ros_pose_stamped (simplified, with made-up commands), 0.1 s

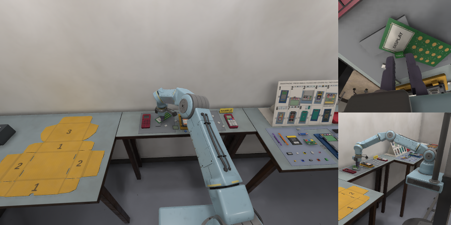R 712 194 837, 0 0 -100, 96 -28 0, 18. Camera 23 181 1536, 73 -4 -68, -5 -100 0
pose: {position: {x: 0.7118, y: 0.1941, z: 0.8366}, orientation: {x: 0.800, y: 0.599, z: -0.001, w: 0.001}}
gripper: {position: 0.0179}

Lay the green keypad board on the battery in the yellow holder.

pose: {position: {x: 0.7118, y: 0.1941, z: 0.8296}, orientation: {x: 0.800, y: 0.599, z: -0.001, w: 0.001}}
